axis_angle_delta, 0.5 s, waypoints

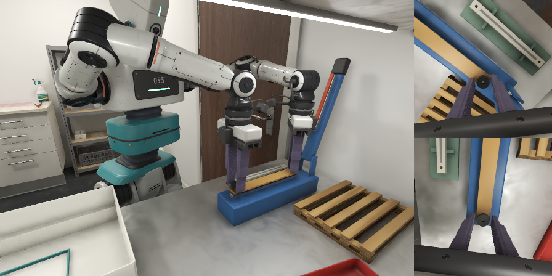R 517 -71 107, 0 0 -100, 89 -45 0, 36. L 609 133 106, 0 0 -100, -40 92 0, 36. Base. Camera 759 -511 398, -58 75 -31, 79 61 -1

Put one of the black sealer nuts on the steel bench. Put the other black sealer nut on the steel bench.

right position: 0.0 0.0 0.1; rotation: 0.03 -0.04 1.00 5.8; gripper: 1.2
left position: 0.0 0.0 0.0; rotation: 0.04 0.05 1.00 5.8; gripper: 1.2
base: 0.0 0.0 0.0
